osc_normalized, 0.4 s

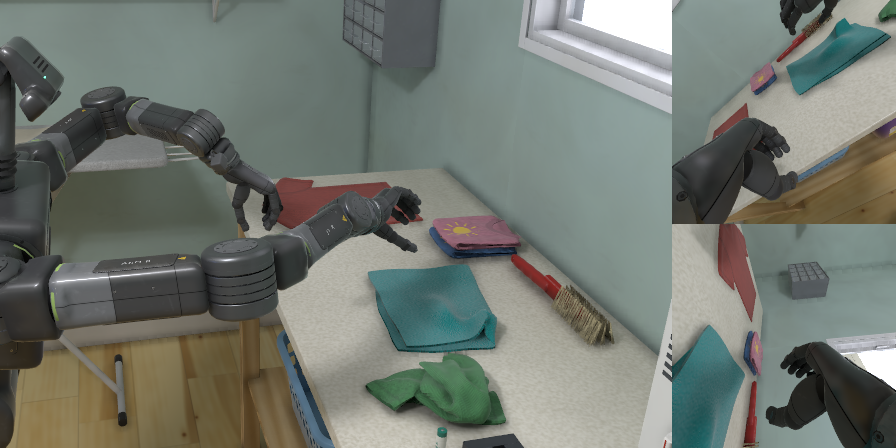R 738 28 1013, 79 7 -61, 18 92 35, 60, tips 15 9 124, 21 85 125, 4 84 125, -12 85 121, -27 87 109. L 491 231 963, 0 0 -100, -100 0 0, 30, tips 15 -25 124, 21 -69 125, 4 -69 125, -12 -70 122, -28 -72 109. Base. Camera 195 -1266 1638, 27 87 -40, 96 -28 3

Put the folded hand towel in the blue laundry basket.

[-0.032, -0.286, -0.126, 0.274, 0.679, -0.613, -0.24, 0.000, 0.000, 0.000, 0.000, 0.000, 0.000, 0.000, 0.000, 0.000, 0.000, 0.000, 0.000, 0.000, 0.000, 0.000, 0.000, 0.000, 0.000, 0.000, 0.000, 0.000, 0.38, 0.000, 0.000, 0.000, 0.000, 0.000, 0.000, 0.000, 0.000, 0.000, 0.000, 0.000, 0.000, 0.000, 0.000, 0.000, 0.000, 0.000, 0.000]
